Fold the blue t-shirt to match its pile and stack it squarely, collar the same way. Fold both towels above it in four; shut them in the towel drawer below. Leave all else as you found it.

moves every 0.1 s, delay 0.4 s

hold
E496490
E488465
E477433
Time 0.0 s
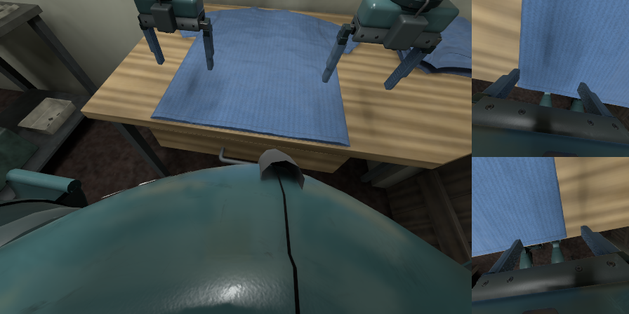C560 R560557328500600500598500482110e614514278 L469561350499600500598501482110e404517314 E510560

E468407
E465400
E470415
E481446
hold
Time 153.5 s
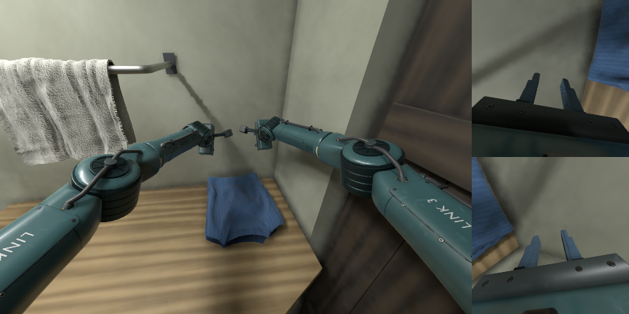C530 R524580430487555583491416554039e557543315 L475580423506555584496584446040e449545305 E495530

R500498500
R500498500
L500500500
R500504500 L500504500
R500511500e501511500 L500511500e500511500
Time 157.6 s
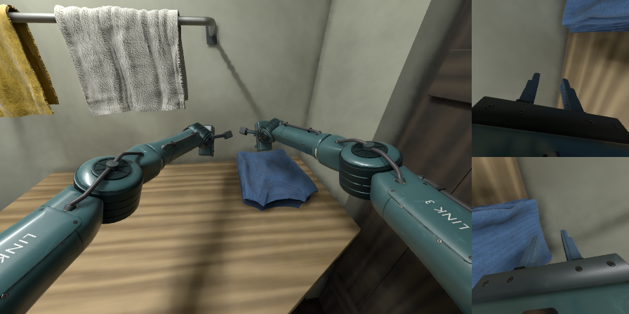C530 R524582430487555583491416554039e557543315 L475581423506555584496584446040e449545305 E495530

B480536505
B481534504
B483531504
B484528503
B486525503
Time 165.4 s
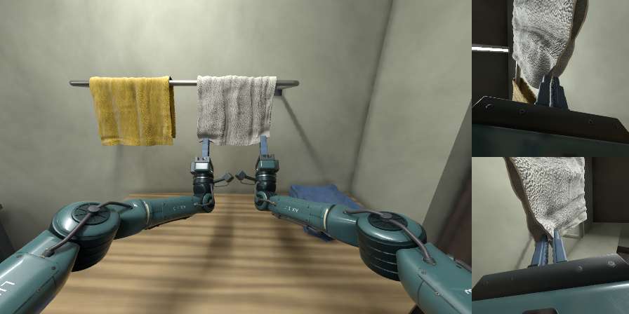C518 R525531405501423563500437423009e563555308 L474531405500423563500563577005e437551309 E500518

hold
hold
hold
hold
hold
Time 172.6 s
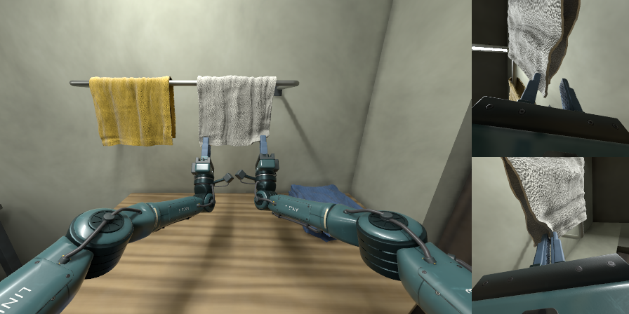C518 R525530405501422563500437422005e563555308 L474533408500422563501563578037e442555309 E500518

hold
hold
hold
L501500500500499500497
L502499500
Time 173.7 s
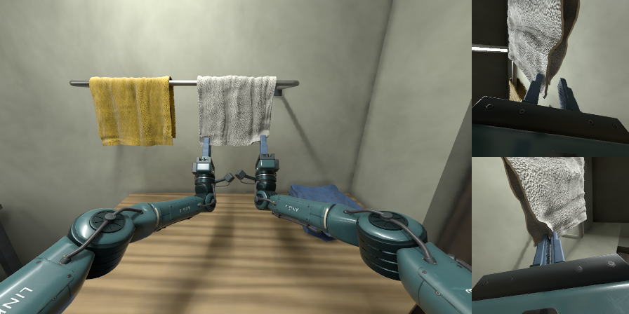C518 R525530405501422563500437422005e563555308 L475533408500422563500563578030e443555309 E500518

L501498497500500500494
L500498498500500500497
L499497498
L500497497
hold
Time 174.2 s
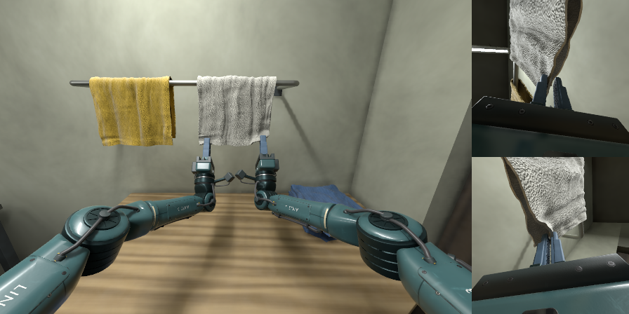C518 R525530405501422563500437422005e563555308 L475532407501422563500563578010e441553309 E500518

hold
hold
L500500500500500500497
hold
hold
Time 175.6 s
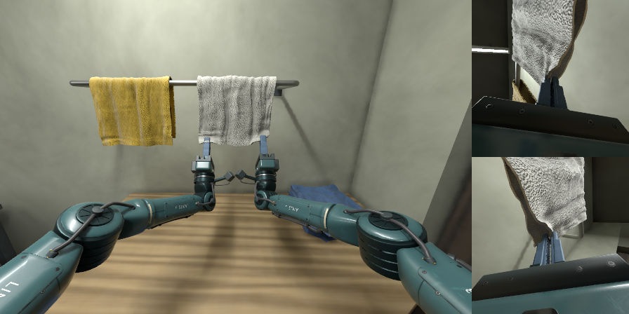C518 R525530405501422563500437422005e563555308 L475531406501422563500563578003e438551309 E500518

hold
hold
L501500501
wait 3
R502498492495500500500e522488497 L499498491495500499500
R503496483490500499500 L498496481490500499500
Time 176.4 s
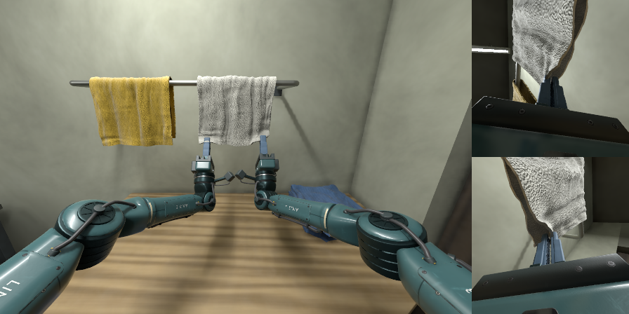C518 R525530405501422563500437422005e563555309 L475531406500422563500563578003e439550309 E500518

R505493477488501499500 L497493475488500499500
R503494477487500500500 L498493475488500500500
R502494477486500500500 L498494477487500500500
R500493476486500499500 L499492477486501500500
R500491476486500499500e524482490 L500491477485501500500e476477488
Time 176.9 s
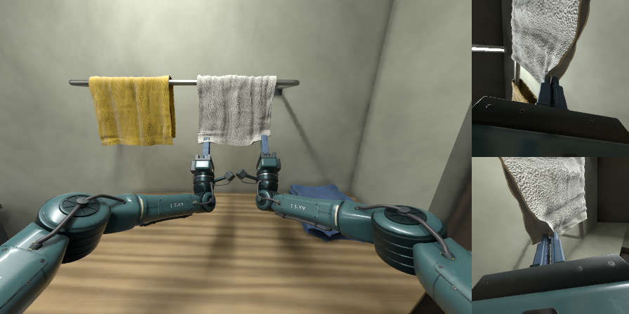C518 R525530403501426567500433426005e571551307 L475531404500426567500567574003e431545308 E500518

R500492477485500500500e520481490 L500491477485500500500e480478488
R500492477485500500500e517482490 L501492477485500500500e482479487
R499493477485500500500e515484490 L500493477485500500500e484481487
R500493476485500500500e513484490 L500492477485500499500e486481487
R500493476486500500500e512483490 L500492477485500499500e487481487
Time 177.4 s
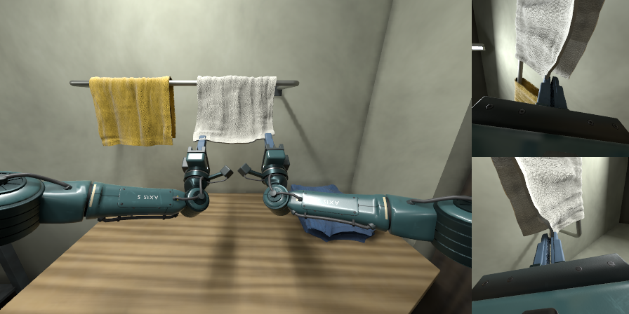C518 R527526389501447585499415447005e588543302 L474527390500446584501584554003e414534303 E500518

R501492477486500500500 L500491477485500500500e489482487
R501491478486500500500 L499491478486500500500e490481486
R501490477486500500500 L499490478486500500500
R501490477486500500500 L499489478486500500500
R501490477486500500500 L499489477485499500500
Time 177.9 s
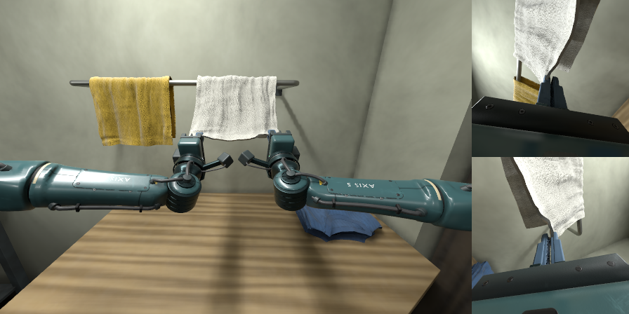C518 R526522377501471596499404471005e595534297 L474523377500471596501596529003e406523296 E500518

R501490477486500500500 L499490477486499500500
R502490477486500500500 L499490477486500500500
R502490477486500499500 L499490477486500500500
R501489477486501499500 L499489476485500500500e498483485
R501490476486501500500e497480491 L500490476485500500500e499483486
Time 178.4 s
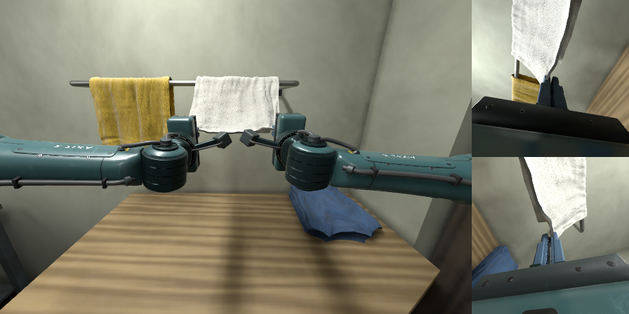C518 R527517365500496600500400496005e599525292 L474518365500496600500600504003e401514289 E500518

R501491476486500500500 L499491477486500499500e500486488
R501492477487500500500 L500493477487500500500
R500493477488500500500 L500493477488500500500
R500493477488500500500 L500493477488500500500
R500493476488500500500 L500492477488500500500
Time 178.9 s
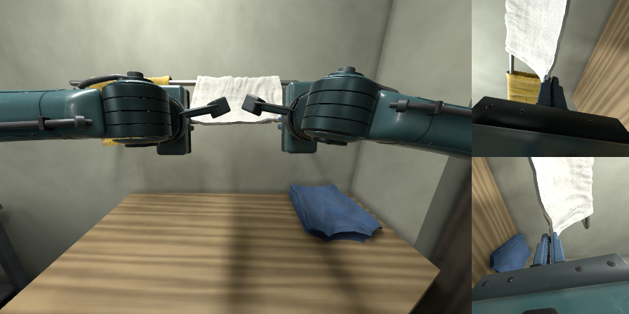C518 R527511352501521598500402521005e599516288 L473512352500521598500598479003e400505282 E500518

R500493476488501500500 L500493477488500500500
R500493477488501499500 L500493476488500500500
R500493477488500499500e495484491 L500493477488500500500
R501496480490500500500e498484488 L500495480489500500500
R501498483491500500500e499487489 L500498483490500500500
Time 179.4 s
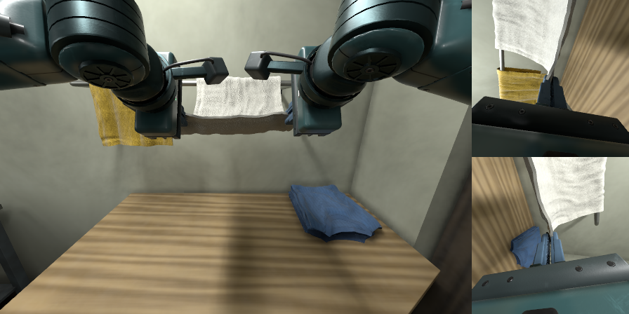C518 R527507339500543590500410543005e597509285 L473508340501542591500591458003e400500277 E500518

R501500485492500500500e498490491 L500500484492500500500
R500500485492500500500e498491492 L500500484492500500500
R500500484492501500500e498491492 L500500484492500500500
R500500485492501500500e498491492 L500500485492500500500
R500500491495500500500 L500500491495500500500
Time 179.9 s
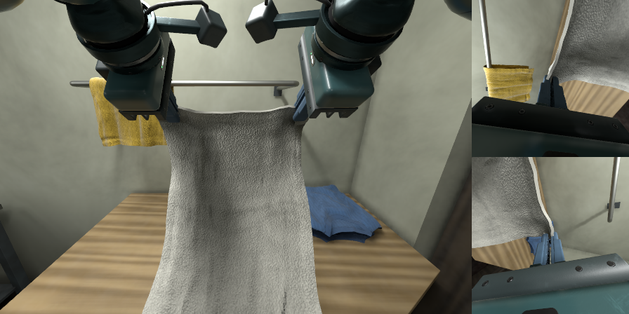C518 R527505328500559580500420559005e595502281 L473505328501559581500581441003e402497275 E500518

R500500496
L500500500
hold
hold
hold
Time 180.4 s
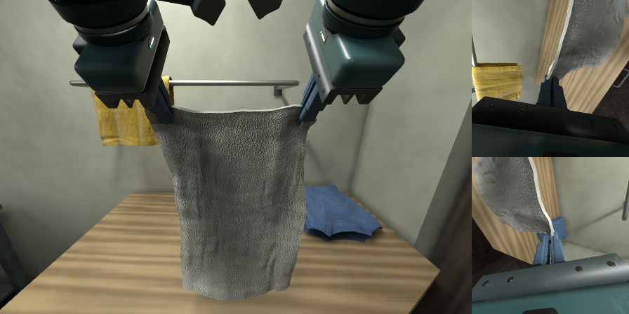C518 R527504321500569572500428569005e594497277 L473505321501569573499573431003e403495273 E500518

R500500501
hold
R500500501
hold
hold
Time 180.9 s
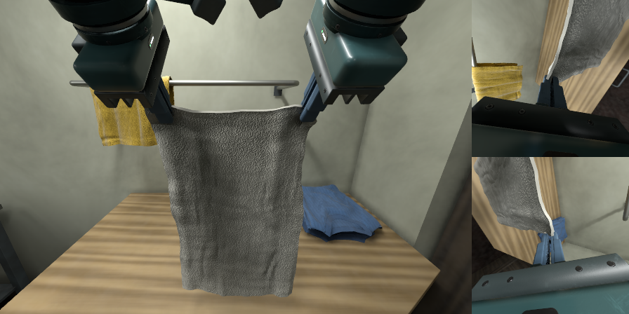C518 R527504320500569572500428569005e594498277 L473505321501569572499572431003e403495273 E500518

hold
E500507
E500528
E500556
E500575
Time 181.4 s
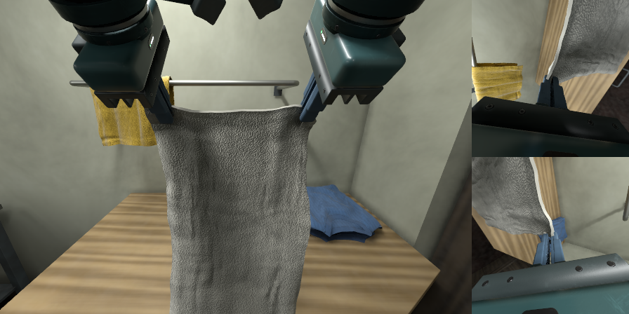C518 R527504321500569572500428569005e594498277 L473505321501569572499572431003e403495273 E500518

E500572
E500549
hold
hold
hold
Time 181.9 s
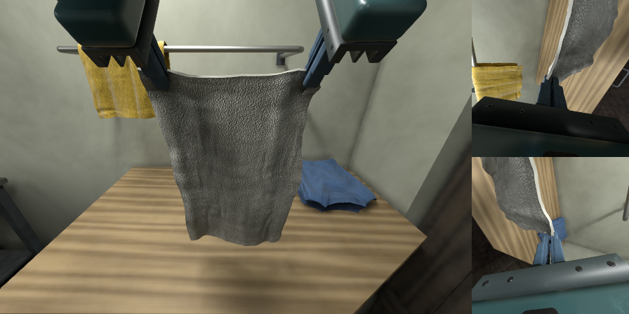C528 R527500322500569572500428569005e594493278 L473501322501569572500572431003e403491274 E500528

hold
hold
hold
hold
hold
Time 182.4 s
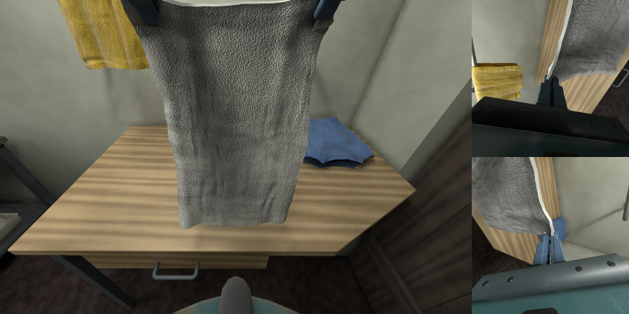C538 R527496323500569572499428569005e594490279 L473497323500569572500572431003e403487275 E500538

hold
hold
hold
hold
hold
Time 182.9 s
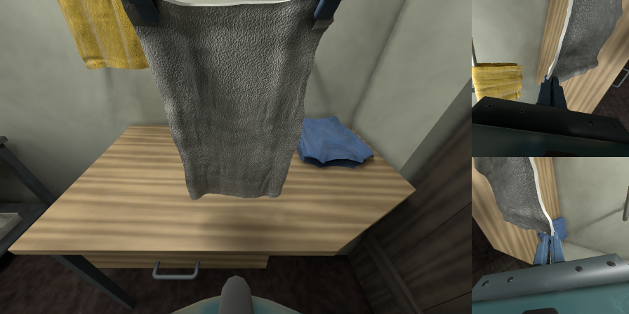C538 R527496323500569572499428569005e594490279 L473497323500569572500572431003e403487275 E500538

hold
hold
hold
hold
hold
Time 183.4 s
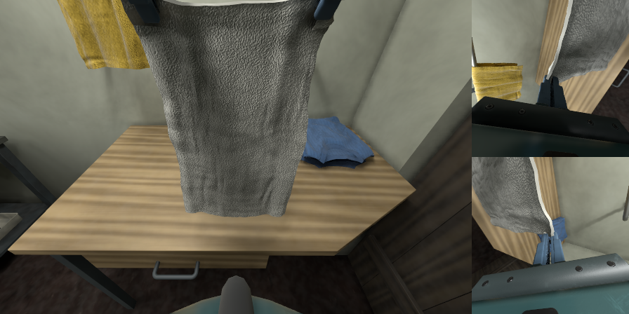C538 R527496323500569572500428569005e594490279 L473497323500569572500572431003e403487275 E500538

hold
hold
hold
hold
hold
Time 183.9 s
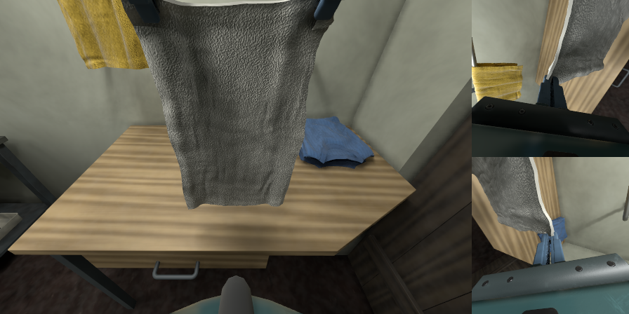C538 R527496323500569572500428569005e594490279 L473497323500569572500572431003e403487275 E500538

hold
hold
hold
hold
hold
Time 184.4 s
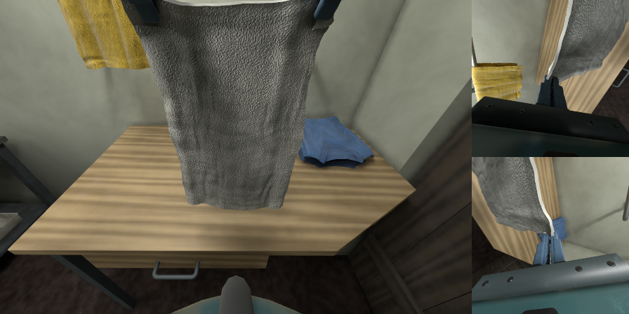C538 R527496323500569572500428569005e594490279 L473497323500569572500572431003e403487275 E500538

hold
hold
hold
hold
hold
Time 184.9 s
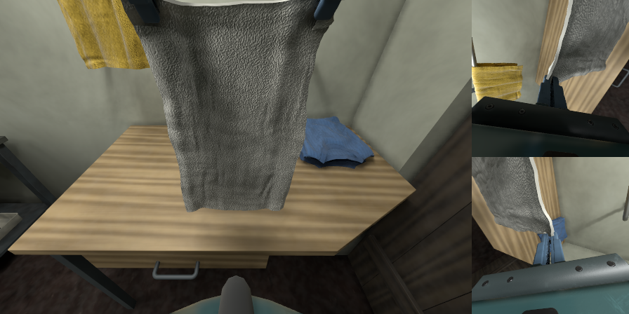C538 R527496323500569572500428569005e594490279 L473497323500569572500572431003e403487275 E500538

hold
hold
hold
hold
hold
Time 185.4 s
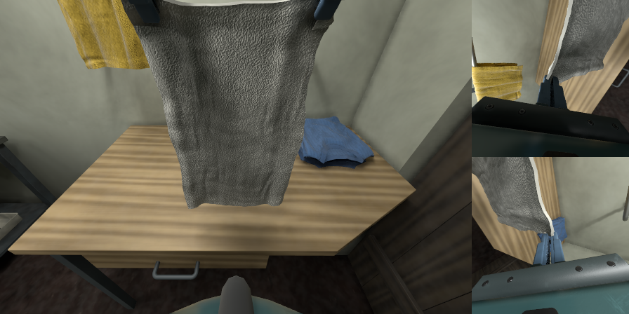C538 R527496323500569572500428569005e594490279 L473497323500569572500572431003e403487275 E500538

hold
hold
hold
hold
hold
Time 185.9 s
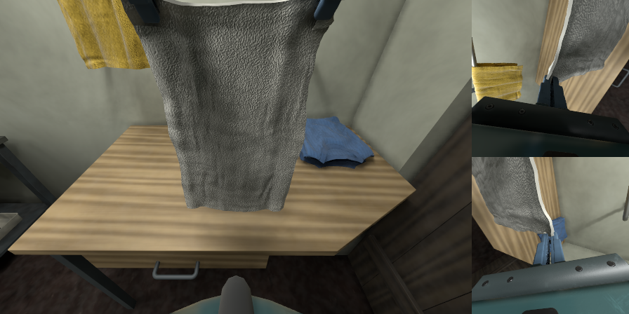C538 R527496323500569572500428569005e594490279 L473497323500569572500572431003e403487275 E500538

hold
hold
hold
hold
hold
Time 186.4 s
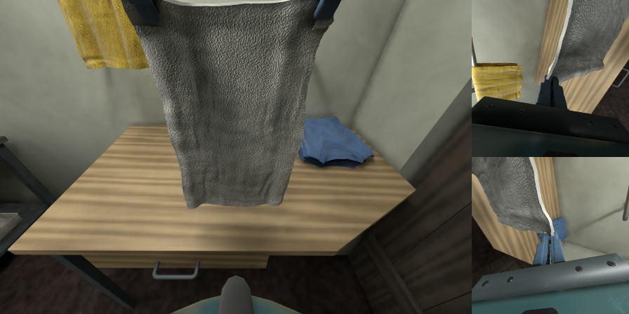C538 R527496323500569572500428569005e594490279 L473497323500569572500572431003e403487275 E500538

hold
hold
hold
hold
R501507493496501500500e502496495 L499506493496499500500
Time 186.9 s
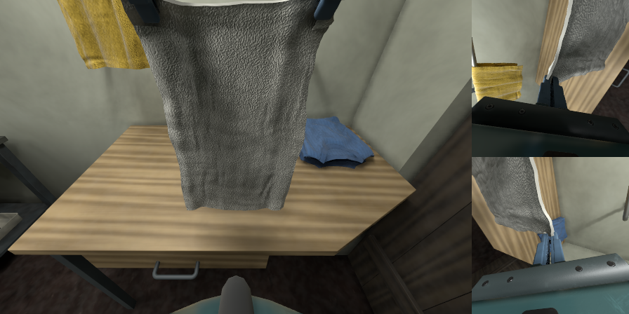C538 R527496323500569572500428569005e594490279 L473497323500569572500572431003e403487275 E500538

R501513486493501500500e504493489 L499513485493499500500
R500516481492500500500e505492487 L499515482491500500500
R500516481492500500500e504494488 L499515482491500500500
R500516482492501500500e503496492 L499515482491500500500
R500516485492501500500 L499516485492500500500
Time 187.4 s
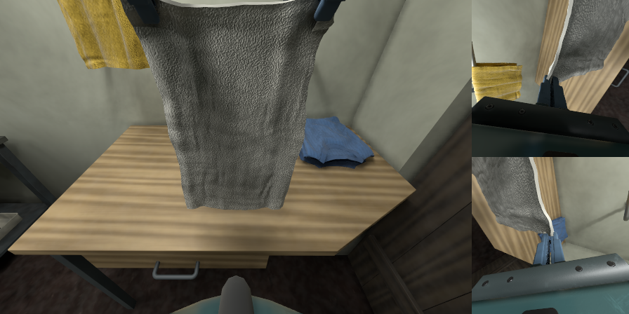C538 R527498322500571571500429571005e594489278 L473498322500570571500571430003e403487275 E500538

R500515497493500500500 L499515498493500500500
R500515512494500500500 L499515513494500500500e501505506
R501515521494500500500 L500515521494500500500
R500515522495500500500 L500514521495500500500
R500514521496500500500 L500513520495500500500
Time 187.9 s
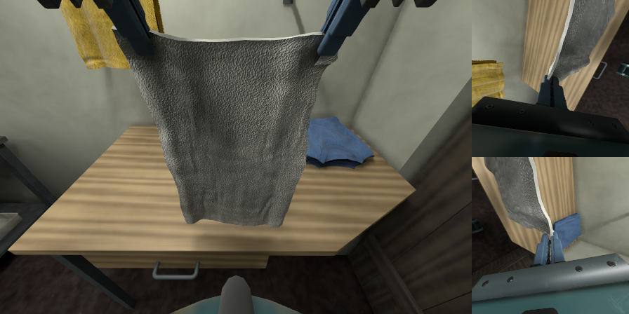C538 R527506313501580560501440580005e596487274 L472506313500580560500560420003e401488275 E500538

R500514520496500500500 L499513521495500500500
R500515520495500500500 L500514521495500501500
R500515521495500500500 L500515521496500501500
R500517523496500500500e497507510 L500517522497500500500
R500520525497500500500e497508510 L499520524497500500500
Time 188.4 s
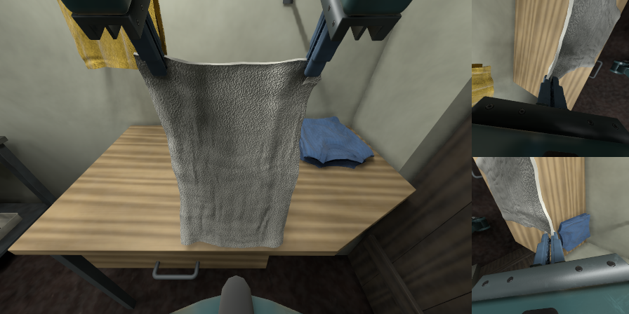C538 R527514322500585552501448585005e595491280 L472514322500586551500551414003e402492280 E500538

R500522526498500500500e497511511 L499522526497500500500
R500523526498500500500e496512512 L500523526497500500500
R500522526497500500500e495511512 L500522526497499500500
R500522525497500500500 L500521525497500500500
R500522526497500500500 L500522526497500500500
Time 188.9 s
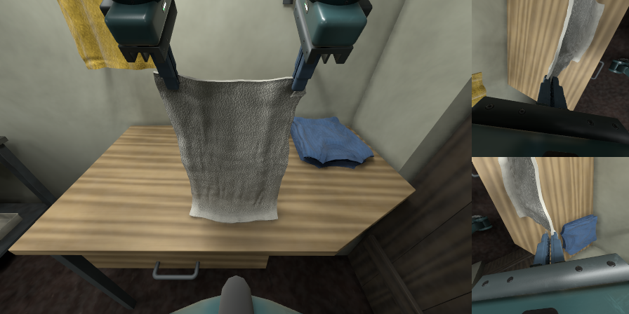C538 R527523334501589545501455589005e594496286 L472522334500589545500545411003e404497286 E500538

R500522526497500500500 L500522526497500500500
R500522526498500500500 L500522526498500500500e508509510
R500522525498500500500 L500522525498500500500
R499522525 L500522524
R500522524 L500523523
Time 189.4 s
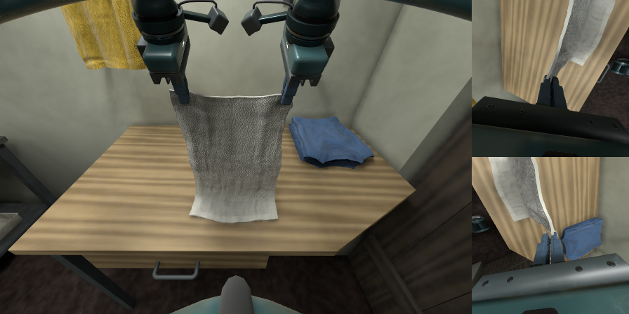C538 R527535347501592540501460592004e591502292 L472534347500592540500540408003e407503293 E500538

R500522523 L500522523
R500521523 L500522523500500500500
R500522524 L499523523
R499522524 L500523523
R499522524 L500522523
